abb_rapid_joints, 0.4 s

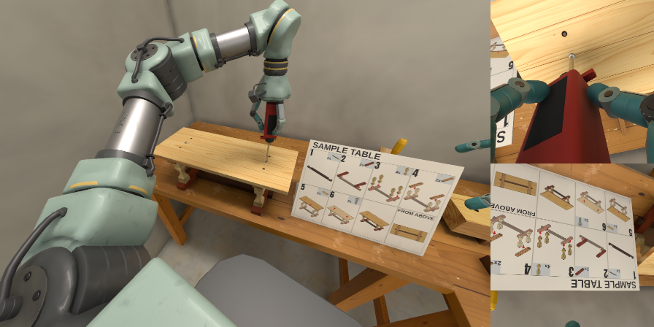R joints 140 47 -127 96 -72 82 102, 511 -233 351, 19 35 -92, -6 94 34, 142, tips 0 -82 147, 71 41 146, -71 41 147. L joints 117 35 -96 80 -115 128 113, 534 225 332, 0 -1 -100, -38 92 -1, 40, tips 0 23 146, 25 -16 146, -27 -17 146. Torso joints 332. Base. Head 32 40. Camera 99 44 576, 65 40 -65, 53 -85 0
T_ROB_R: MoveAbsJ [140.2,46.9,-126.6,95.9,-72.4,81.8,101.9], vmax, fine, tool0;
T_ROB_R: g_MoveTo 142.1;
T_ROB_R: Set_thumb [0.0,-81.8,146.6];
T_ROB_R: Set_index [70.9,41.2,146.4];
T_ROB_R: Set_middle [-70.8,41.3,146.6];
T_ROB_L: MoveAbsJ [117.2,35.3,-96.1,80.5,-115.2,128.4,113.1], vmax, fine, tool0;
T_ROB_L: g_MoveTo 40.0;
T_ROB_L: Set_thumb [0.0,22.8,145.7];
T_ROB_L: Set_index [24.9,-16.5,145.8];
T_ROB_L: Set_middle [-26.6,-16.6,145.9];
Set_torso [332.3];
Set_base [0.0,0.0,0.0];
Set_head [31.9,40.2];

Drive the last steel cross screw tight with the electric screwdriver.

T_ROB_R: MoveAbsJ [140.3,47.0,-126.6,96.1,-72.4,81.7,102.0], vmax, fine, tool0;
T_ROB_R: Set_thumb [0.0,-81.7,146.7];
T_ROB_R: Set_index [71.2,41.4,146.3];
T_ROB_R: Set_middle [-71.0,41.3,146.9];
T_ROB_L: MoveAbsJ [117.0,35.6,-94.7,81.1,-116.7,129.7,125.1], vmax, fine, tool0;
T_ROB_L: g_MoveTo 25.0;
T_ROB_L: Set_thumb [0.0,5.1,137.1];
T_ROB_L: Set_index [-5.8,6.9,125.9];
T_ROB_L: Set_middle [10.8,-9.4,126.8];
Set_base [-0.2,0.0,0.0];
